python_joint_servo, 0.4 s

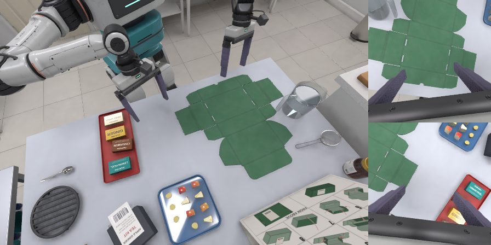R joints 98 53 -89 121 -95 89 68, 443 -205 957, 24 0 -97, 1 -100 0, 128. L joints 118 44 -121 102 -75 57 52, 526 175 947, 24 -22 -95, -1 -97 22, 128. Torso joints 334. Base. Camera 800 -339 1496, -36 29 -88, 68 73 -4
right.servo_j([1.707, 0.917, -1.556, 2.106, -1.663, 1.545, 1.182])
right.gripper.move(0.128)
left.servo_j([2.061, 0.765, -2.119, 1.775, -1.311, 0.993, 0.912])
left.gripper.move(0.128)
torso.move(0.334)
base.move(0.000, 0.000, 0.000)

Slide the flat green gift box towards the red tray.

right.servo_j([1.705, 0.917, -1.557, 2.107, -1.665, 1.543, 1.183])
left.servo_j([2.042, 0.764, -2.087, 1.743, -1.451, 1.159, 0.922])
